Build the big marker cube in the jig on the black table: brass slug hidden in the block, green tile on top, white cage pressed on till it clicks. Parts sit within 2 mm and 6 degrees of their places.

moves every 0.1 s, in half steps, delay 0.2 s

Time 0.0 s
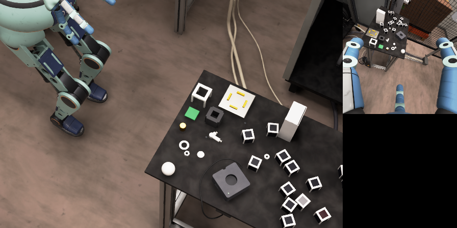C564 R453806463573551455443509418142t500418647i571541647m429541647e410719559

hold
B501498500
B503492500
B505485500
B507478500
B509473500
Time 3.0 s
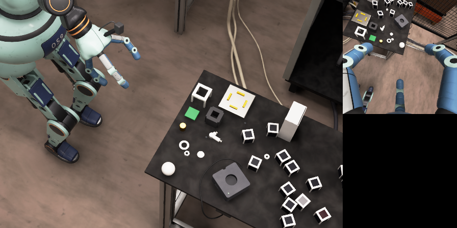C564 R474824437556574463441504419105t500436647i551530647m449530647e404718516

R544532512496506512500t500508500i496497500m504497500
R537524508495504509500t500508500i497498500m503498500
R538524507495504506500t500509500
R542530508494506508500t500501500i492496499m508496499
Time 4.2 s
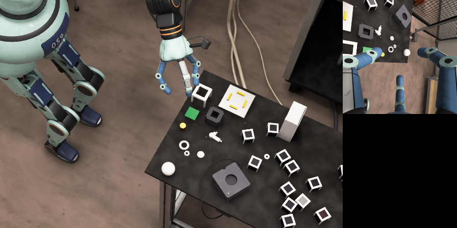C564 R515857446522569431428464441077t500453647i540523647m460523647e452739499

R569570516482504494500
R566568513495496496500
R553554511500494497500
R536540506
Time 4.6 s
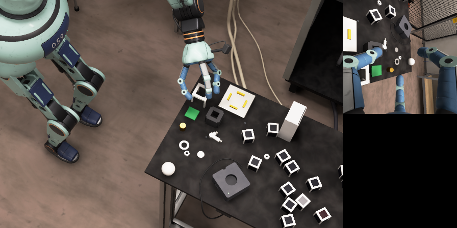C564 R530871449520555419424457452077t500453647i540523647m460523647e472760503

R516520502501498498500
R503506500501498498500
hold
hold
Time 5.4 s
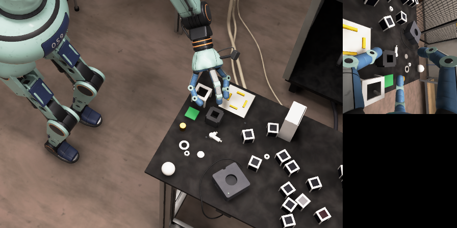C564 R537881449523555420425458449077t500453647i540523647m460523647e478770503

R505536474
R504524482
R502510491
hold
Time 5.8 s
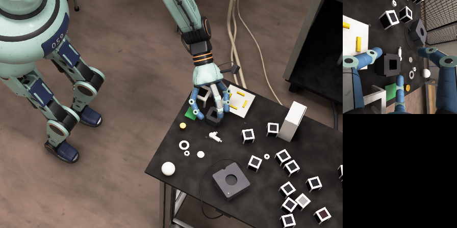C564 R538889442524555420425458448077t500453647i540523647m460523647e481779499

hold
R500500500
Rt500507500m506497500
hold
hold
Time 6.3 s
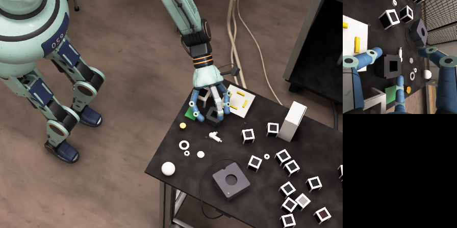C564 R538890442525555420425458448077t500453647i540523647m460523647e481780498

Rm503498500
Rt500504500m504497500
Rt500505500m505496500
Rt500506499m506495499
Rt500507499m507493499
Rm507492498
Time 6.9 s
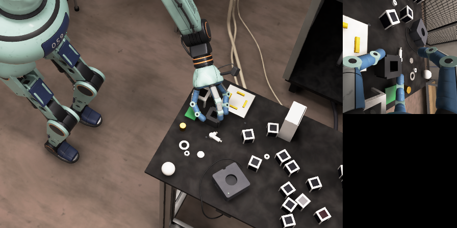C564 R538890442525555420425458448069t500460647i540523647m465521647e481780498

Rm507491497
hold
hold
R505482504
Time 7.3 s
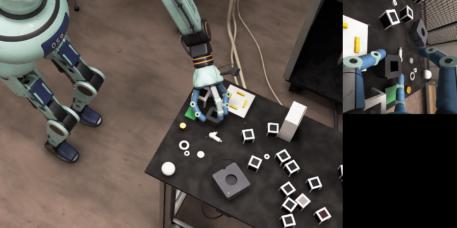C564 R538890442525555420425458448068t500461647i540523647m466521647e481780498

R514464511
R533456529
R554458548498500499500
R566476559
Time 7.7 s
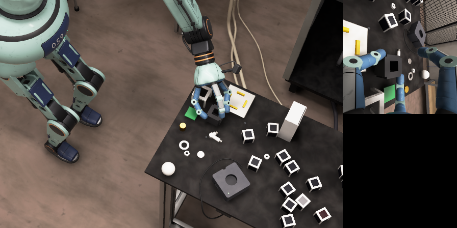C564 R540887443525555420426458448068t500460647i540523647m466521646e481777499

R567494560498500499500
R549510541
R529520525498500499500
R513514510
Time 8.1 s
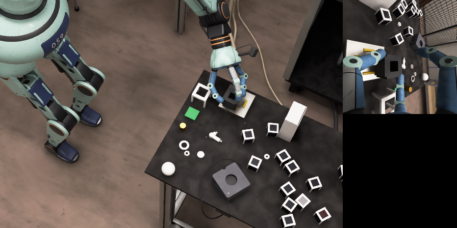C564 R553881454525554420425458449068t500460647i540523647m466521646e483779507

R503504502
hold
hold
hold
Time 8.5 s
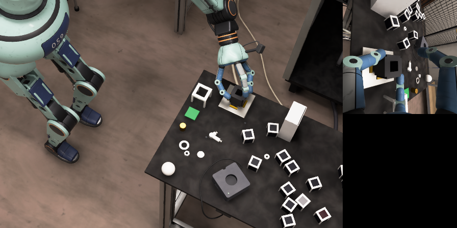C564 R557884457525553419425458449068t500460647i540523647m466521646e485784509

R500504500501498498500
R498508499
R498508499501498498500
R501508498
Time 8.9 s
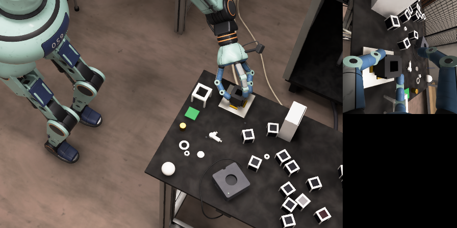C564 R557884457526553419425458448068t500460647i540523647m466521646e485784509

R501510498
R500510500
R500506500
hold
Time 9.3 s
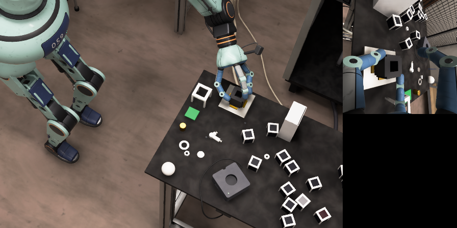C564 R557886457527554420425459448068t500460647i540523647m466521646e485785509

hold
Rt500500499m500499500
Rt500499500m500500501
Rt500498500i502501500m498501500
Rt500496500i504502500m496501500
Ri502501500
Ri498499500m497501500
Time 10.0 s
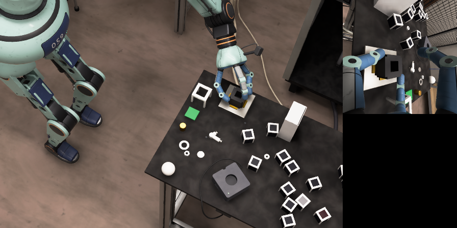C564 R557887457527554420425459448071t500458647i541524647m465522647e485786509

Rt500497500m498501500
Rt500498500m498501500
R500490500500496500500
R500476500500490500500
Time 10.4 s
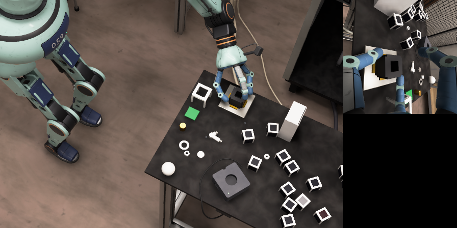C564 R557887457527554420425459447075t500455647i541523647m462523646e485786509

R488460496500480500500m499500500
R468446485502472501500
R447450476502466501500
R429470470502462501500
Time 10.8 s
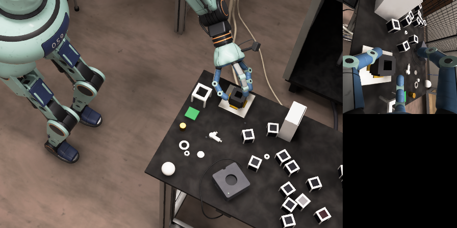C564 R555881456536554423432459440076t500454647i540523647m461523646e483779507

R419490467503462502500
R418502466503462502500
R416512465502462501500
R419518464502462501500
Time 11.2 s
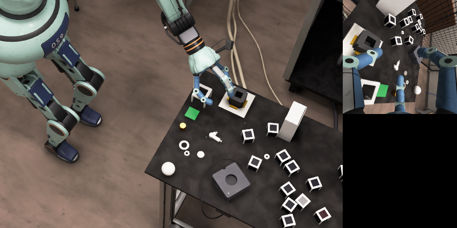C564 R540875450555555437452460422076t500454647i540523647m460523646e472762498

R422522464502462504500
R423526465500462503500
R426534465502460501500
R432542464502460501500
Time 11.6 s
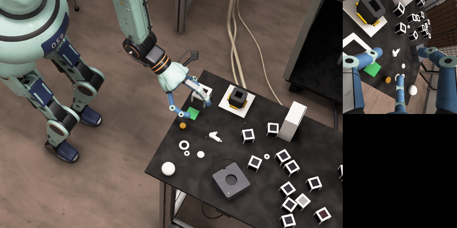C564 R522879444569557456476460411076t500454647i540523647m460523646e464758483

R445544470502464501500
R466544478502472501500
R484534488499482502500
hold
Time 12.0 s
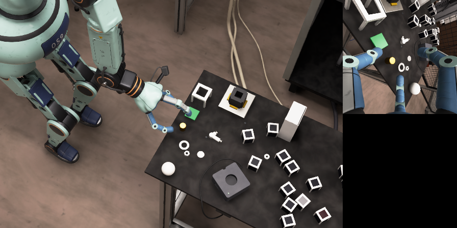C564 R509887438578558476501461408076t500454647i540523647m460523646e455764464

R501502498500498500500
hold
hold
R506504499t500512500i490494500m510494500
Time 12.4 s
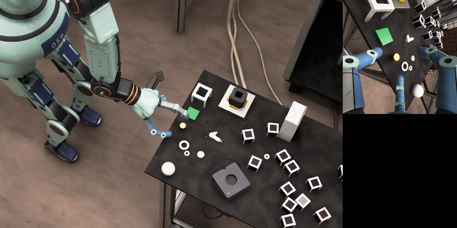C564 R508890437579558481506461408076t500454647i540523647m460523646e454768460

R508508499
R510510497t500512500i490494500m510494500
R510508497t500513500i489494500m510494500
R510508497501500498500t500505500i493496500
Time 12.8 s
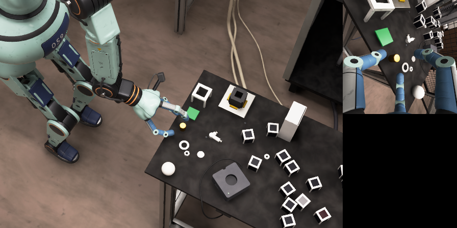C564 R509892437579558481506461408058t500464647i532519647m468519647e454769459

R510508497t500506498i493496498m507496498
R510510497t500504500i496498500m503498500
R508510499t500506498i494496498m505497498
R508510499t500512496i486492494m513492495
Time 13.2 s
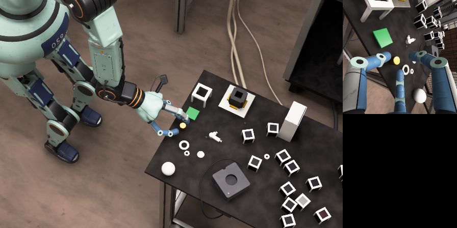C564 R512893436579558481506462408039t500472646i524514646m477514646e455771459

R510508497t500502499i497498499m502499499
R510508497t500506498i492496497m508495497
R507508498t500494503i507504504m494503504
R504506498
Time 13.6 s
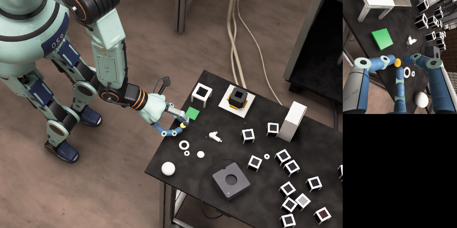C564 R514895436579558481506462408021t500480644i515509643m484509643e457773459

Rt500494503m493504504
Rt500498501m497502501
hold
hold
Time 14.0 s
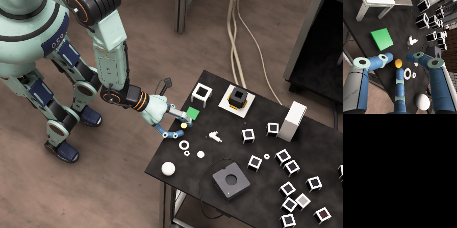C564 R514897436579558481506462408032t500475647i520512646m479512647e457774459

R503500500
R506498499
R504500501
hold
R500500500
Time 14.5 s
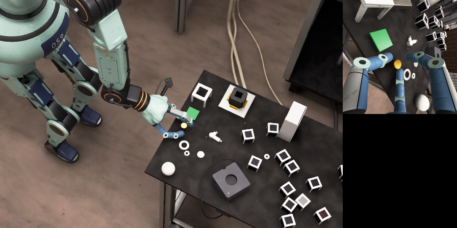C564 R515896435579558481506462408033t500475647i521512647m478513647e457774459

hold
Rt500507500m506496500
hold
Rt500506500m506497500
hold
Rt500503499m505498499
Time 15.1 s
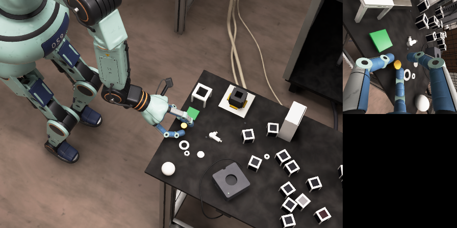C564 R515896435579558481506462408027t500480647i521512647m482510647e458774459

Rt500505499m506496498
Rt500506498m507494497
Rt500506497m507493496
Rt500506497m507491495
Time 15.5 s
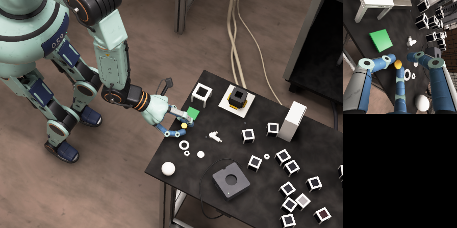C564 R515896435579558481506462408025t500482647i521512647m484510647e458774459

Rt500506496
hold
hold
hold
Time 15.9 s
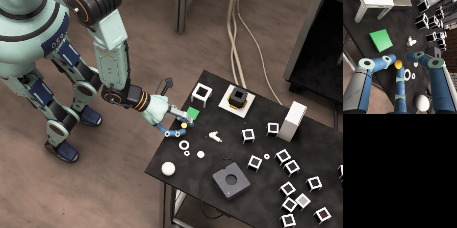C564 R515896435579558481506462408024t500482647i521512647m485510647e458774459

R508474503502494501500
R520450510502486501500
R541442522502478501500
R564444535502474501500
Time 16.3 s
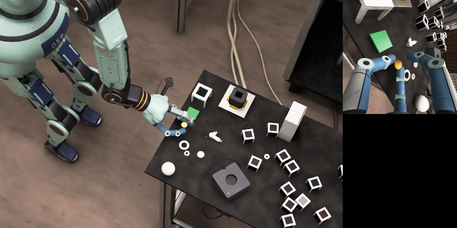C564 R516894436579558483508462408024t500482646i521512647m485510647e457772460

R578452543502474501500
R584464545502474501500
R588474546502472501500
R585484547503472502500
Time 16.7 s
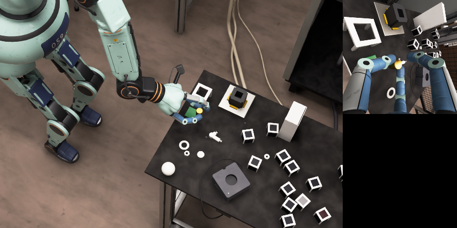C564 R528883443581559497524463410024t500482646i521512647m485510647e457764466

R587492548503472502500
R582502544502476501500
R559512531500482500500
R534514519500488500500
